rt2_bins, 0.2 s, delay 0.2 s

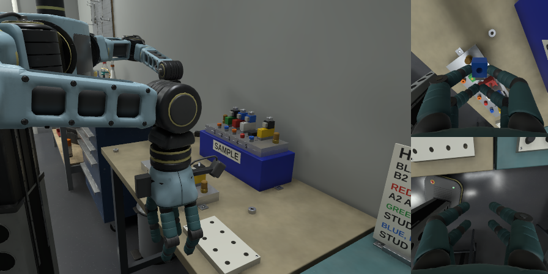R 297 -403 991, 0 0 -100, 27 -96 0, 32, tips 19 -24 131, 19 24 131, -19 24 131, -19 -24 131. L 352 203 993, 0 1 -100, 96 -27 0, 21, tips 19 18 131, 19 -19 131, -19 -6 127, -19 7 127. Base. Camera 264 -788 1288, 20 93 -30, 98 -21 2

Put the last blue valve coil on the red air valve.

0 128 128 128 128 128 128 183 128 128 128 128 128 128 128 128 128 128 128 128 128 111 123 129 128 75 242 128 128 128 128 128 128 128 128 128 128 128 128 128 128 128
